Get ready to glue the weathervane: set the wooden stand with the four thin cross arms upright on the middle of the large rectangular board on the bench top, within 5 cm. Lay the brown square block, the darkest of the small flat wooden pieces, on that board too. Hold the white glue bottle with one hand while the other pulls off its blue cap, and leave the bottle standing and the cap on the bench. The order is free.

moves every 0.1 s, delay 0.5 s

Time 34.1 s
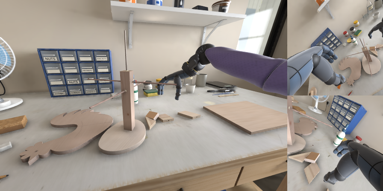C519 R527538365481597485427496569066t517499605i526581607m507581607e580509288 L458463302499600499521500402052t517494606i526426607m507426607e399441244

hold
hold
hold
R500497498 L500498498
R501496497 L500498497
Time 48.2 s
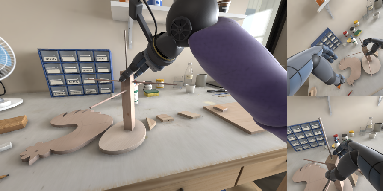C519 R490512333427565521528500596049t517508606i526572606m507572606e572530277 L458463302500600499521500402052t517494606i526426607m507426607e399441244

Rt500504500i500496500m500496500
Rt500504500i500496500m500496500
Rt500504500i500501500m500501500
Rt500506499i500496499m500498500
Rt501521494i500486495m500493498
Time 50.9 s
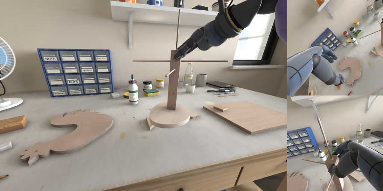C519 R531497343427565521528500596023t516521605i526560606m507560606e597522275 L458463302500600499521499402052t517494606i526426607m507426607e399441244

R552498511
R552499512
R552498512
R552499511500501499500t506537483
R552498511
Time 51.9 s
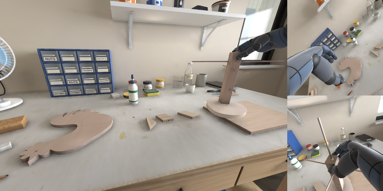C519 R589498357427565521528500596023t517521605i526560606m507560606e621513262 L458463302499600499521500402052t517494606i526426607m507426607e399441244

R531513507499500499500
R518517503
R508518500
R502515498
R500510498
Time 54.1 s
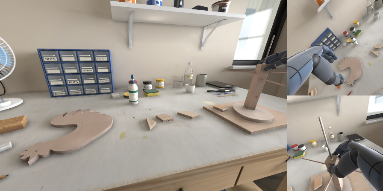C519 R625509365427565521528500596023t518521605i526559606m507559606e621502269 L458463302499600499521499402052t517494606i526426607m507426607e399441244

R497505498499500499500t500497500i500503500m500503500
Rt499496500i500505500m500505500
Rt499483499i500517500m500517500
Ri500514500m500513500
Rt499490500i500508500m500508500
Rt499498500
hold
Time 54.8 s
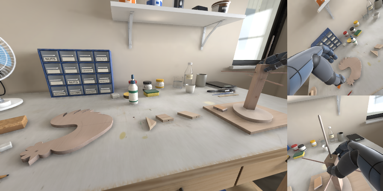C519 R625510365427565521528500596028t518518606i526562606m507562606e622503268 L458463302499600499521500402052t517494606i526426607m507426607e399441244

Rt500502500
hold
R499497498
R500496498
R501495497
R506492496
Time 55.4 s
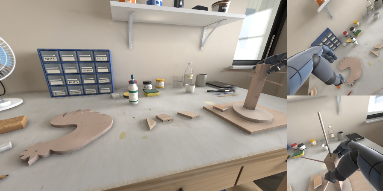C519 R625511365428566521528500596055t517504605i526575607m507575607e621503268 L458463302499600499521500402052t517494606i526426607m507426607e399441244

R511487495
R517481492
R521477487
R519476479
R512479471500501501500
R500484468500502502500e514517475
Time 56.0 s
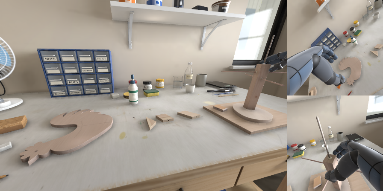C519 R627508365428566521528500596055t517505605i526575607m507575607e622502268 L458463302499600499521500402052t517494606i526426607m507426607e399441244

R490488469501502501500e506527478
R482491471501502501500e499531483
R470493476501503502500e495531485
R458494484501503503500
R451494496501503503500
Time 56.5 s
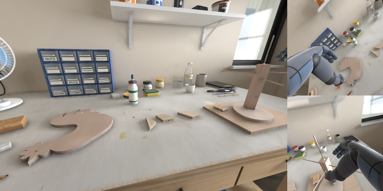C519 R636498354427565522529500596055t517505605i526575607m507575607e627498264 L458463302499600499521500402052t517494606i526426607m507426607e399441244

R448495507501503502500
R447496513501503502500
R448496516502503502500
R448497517502502502500
R448499517501502502500
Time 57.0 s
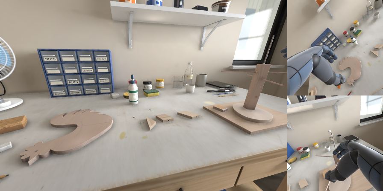C519 R620494343426562527535500594055t517505605i526575607m507575607e627514253 L458463302499600499521500402052t517494606i526426607m507426607e399441244

R449501517501503502500
R449503517501503502500
R450506517501502502500
R450507517501502502500t500492500i500508500m500508500
R450509517501503502500t500486499i500514500m500514500
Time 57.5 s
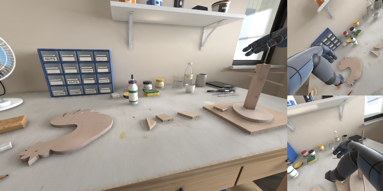C519 R592493352426559532540499592055t517505605i526575607m507575607e619519259 L458463302499600499521500402052t517494606i526426607m507426607e399441244

R450510517501503502500
R451511516501503502500
R451512516502504502500
R451514516502504502500t500499500
R452515516501503502500
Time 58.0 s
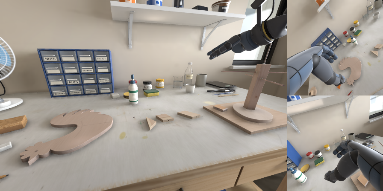C519 R564497363426556537544500590063t517501606i526579607m507579607e605523270 L458463302499600499521500402052t517494606i526426607m507426607e399441244

R452515517501503503500
R452516517501504503500
R452517516501503502500e468492508
R453517515501503501500e479485511
R458516514501503502500e483481513
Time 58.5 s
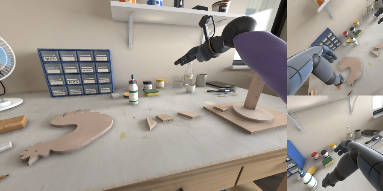C519 R537504373426553543550500587082t517491605i526589607m507589607e585527277 L458463302499600499521500402052t517494606i526426607m507426607e399441244

R465514512501502502500e479483510
R475509508e479488506
R484505504500501501500
R493501501
hold
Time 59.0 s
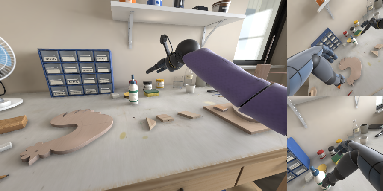C519 R511514384427549548555500583083t517491605i526589607m507589607e567524281 L458463302500600499521500402052t517494606i526426607m507426607e399441244

hold
hold
R501500499 L500500499
R501506499e489511497 L500506500e501519511
R501515500e481525494 L500515500e501537519
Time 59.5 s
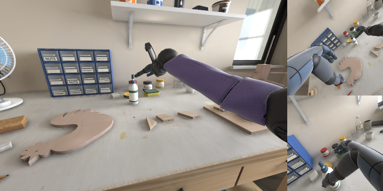C519 R501518387427547550557501582082t517491605i526589607m507589607e559519284 L458463302500600499521500402052t517494606i526426607m507426607e399441244

R501524500e479532494 L500523501499500500500e501545521
R501525500e481531494 L500525500e502544519
R501521499500501500500e484528496 L500522498e501539516
R501519498e485527498 L501519498e502535515
R501517498e484526497 L501519498e504536515
R501514498e484524498 L501516498e505533515
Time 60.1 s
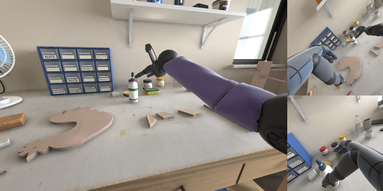C519 R502521386427547549556501583082t517491605i526589607m507589607e556521282 L459465301500600499522499402053t517494606i526426607m507426607e401446246

R501506498501500500500e484519499 L501508497e504521510
R501499498e488507499 L501500496
L501497497501500500500
hold
hold
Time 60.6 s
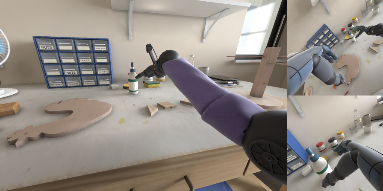C519 R501522385427548549556501583082t517491605i526589607m507589607e546527277 L458466299500600499522499403053t517494606i526426607m507426607e401456253

hold
R498500501t500506501i500498500m500499500
R494501503t500515503i500491501m500495501e502495506
R489504506t500506501i500498500m500499500e504492509
R486506508t500514502i500490501m500495501e503488511
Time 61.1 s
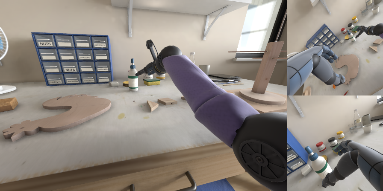C520 R501518385428547550557501582082t517491605i526589607m507589607e540527276 L457463300500600500521500402053t517494606i526426607m507426607e400457257

R484507510t500496499i500499500m500499500e500483513
R483508512t500506500i500493500m500497500e497479514
R483507511t500494499i500501499m500502499e496476514
R484506509501500500500t500494499m500502499e495475512
R489504506e495478510
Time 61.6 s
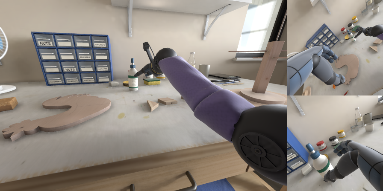C520 R497520387428547550557501582069t517501607i526585607m507585607e541525278 L457463300500600500521500402053t517494606i526426607m507426607e400457257

R493503503i500501500m500501500e495484507
hold
hold
hold
R501498498t500504500i500495500m500495500
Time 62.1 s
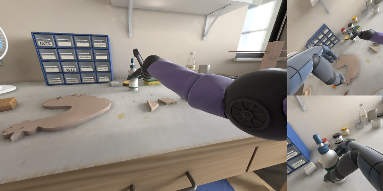C520 R488525394428547551558500582069t517499606i526584607m507584607e540515284 L457463300500600500521500402053t517494606i526426607m507426607e400457257

hold
hold
Rt500503500i500495500m500495500
Rt500503500i500495500m500495500
Rt500503500i500495500m500495500
Rt500503500i500495500m500495500
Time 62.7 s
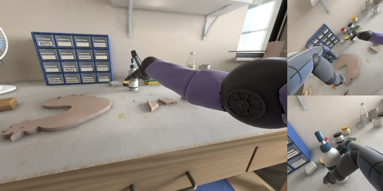C520 R487525395428547551558500582070t517497606i526583607m507583607e539512286 L457463300500600500521500402053t517494606i526426607m507426607e400457257

Rt500503500i500495500m500495500
Rt500503500i500495500m500495500
Rt500503500i500495500m500495500
Rt500503500i500495500m500500499
Rt500504500i500495500m500501500
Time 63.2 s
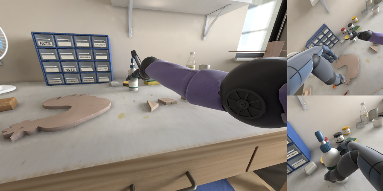C520 R487525395428547551558500582056t517503606i526575607m507575607e539512286 L457463300500600500521500402053t517494606i526426607m507426607e400457257

Rt500499500i500495500
hold
hold
Ri500494500
hold
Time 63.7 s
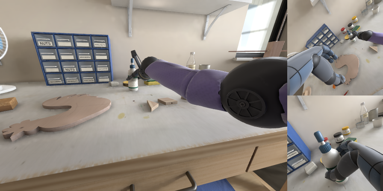C520 R487525395428547551558500582047t517507606i526569607m507569607e539512286 L457463300500600500521500402053t517494606i526426607m507426607e400457257

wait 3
Ri500494500
Rt500505500i500496499m500498499
Rt501517499i500488497m500493498
Rt502528496i500482494m500490497
Rt502531494i500480493m500489497
Rt501531493i500479493m500488497
Rt501531493i500479493
Rm500488497
hold
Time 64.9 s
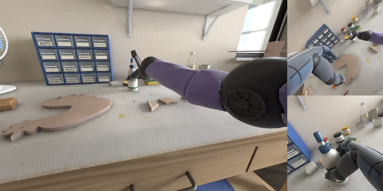C520 R487525395428547551558500582044t517506606i526566606m507566606e539512286 L457463300500600500521500402053t517494606i526426607m507426607e400457257

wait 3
R502497497
Rt499530493
hold
hold
R500492497 L501499505500502500500t500497500i500503500m500501500e498498499
R499484495e505496504 L501500513500505500500t501484498i500512498m500506499e498494496
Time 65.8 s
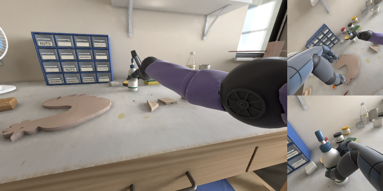C520 R487525395428547551558500582040t518509606i526565606m507565606e539512286 L457463300500600500521500402053t517494606i526426607m507426607e400457257

R496476490e510498505 L501502524500508500500t500494500i500504500m500502500e498493496
R494471483500501500500e511501504 L502504533500511500500t501480497i500515497m500509499e503498501
R489473473e512504502 L502504540501513500500t499505501i500499501m500499501e509505507
R484479465e509508498 L503505545501514500500e514509512
R480488458e505512495 L502505546501515500500t499511501i500495501m500495501e518509514
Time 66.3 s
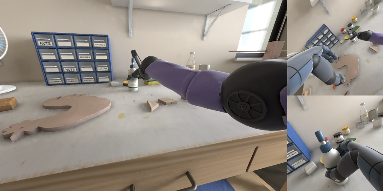C520 R487524394428547551558500582041t517509606i526565606m507565606e539513285 L458463301500600500520500402052t517493606i526426607m507426607e400456257

R477494453500501500500e501514493 L502506545501515500500e521508514
R476499451e497514491 L502508543501515500500e524507514
R475500451e497510492 L503510540501515500500
R477500455e496507494 L503514532501515499500
R481500460e496502498 L502518524501513500500
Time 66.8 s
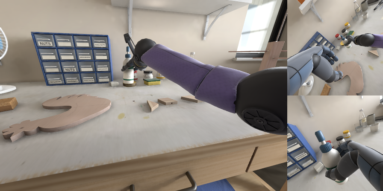C520 R482512384429547552559500581041t517509606i526565606m507565606e546516286 L458466320500600499499499400037t517484606i526432607m507432607e403456258

R485500470e497499500 L501517514501509500500
R491499481e498496502 L501512506501506500500
R496499490e499497502 L500506501
R500498496e499498501 L501501499500501500500
Re499499500
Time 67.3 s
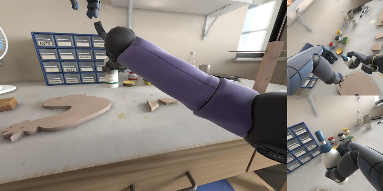C520 R469512359429547553560500580041t517509606i526565606m507565606e546523282 L460472343500600499470499405044t516489606i526430607m507430607e415459265

hold
hold
hold
R500499500
hold
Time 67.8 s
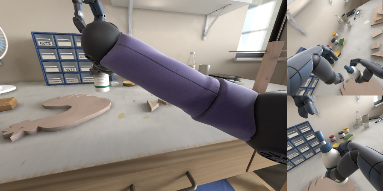C520 R464512349430547553560499580041t517509606i526565606m507565606e545522282 L460478348500600500460500408044t516489606i526430607m507430607e417463267

hold
hold
L501501498t501495499i500503499m500502499
L503505499t501482497i500512497m500507498
Rt499530494i500479493m500488498 L504510499t501493499i500504499m500503499
L506513499t501484497i500512497m500506499
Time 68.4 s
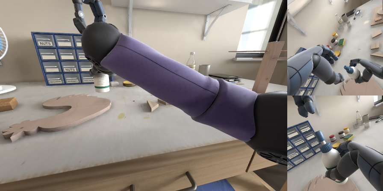C520 R464513350429547553560500580041t517509606i526565606m507565606e545522282 L460478348500600500460500408044t516489606i526430607m507430607e417463267

L505515499t500500501i500502501m500500501
L505516499t501487497i500511498m500505500
R500498499500501500500 L504514498t499508502i500499502m500499502
L503512498i500498501m500498501
L501507498
L500504499
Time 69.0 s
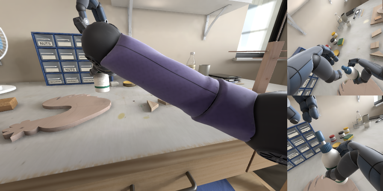C520 R463513350429547553560500580041t517508606i526565606m507565606e545522282 L461482348500600500460500408025t517477604i526437605m507437605e417465267

L500501499
hold
L501499498t500494500i500505500m500505500
hold
R501498499 Lt500494500i500505500m500505500
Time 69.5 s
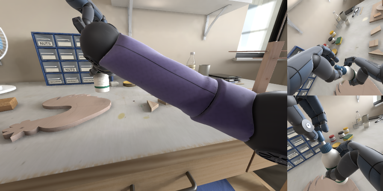C520 R463513350430547553560500580041t517508606i526564606m507565606e545522281 L463490348500600500460500408026t517480605i526438606m507438606e416470267

Lt500495500i500505500m500505500
Lt500496500i500505500m500505500
Lt500496500i500505500m500505500
Lt500495500i500505500m500505500
Lt500499500i500505500m500499500
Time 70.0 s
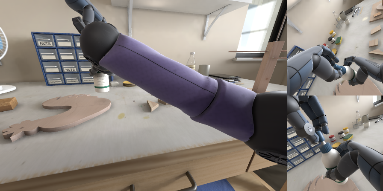C520 R463513350430547553560500580041t517508606i526564606m507565606e545522281 L463491348500600500460500408021t517478606i526441606m507441606e415471267

Li500505500m500499500
Li500506500
hold
Lt500500499
Li500507499
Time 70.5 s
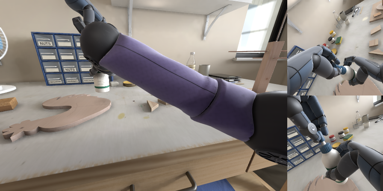C520 R463513350430547553560500580041t516508606i526564606m507564606e545522281 L463491348500600500460500408009t517473606i526448607m507448607e415471267

hold
Li500503499m500500499
Lt501484495i500511495m500506497
Lt503471488i500520489m500511495
Lt505463480i500526484m500515493
Lt503470485i500521487m500512494
Lt502475488i500517490m500509495
Lm500509496
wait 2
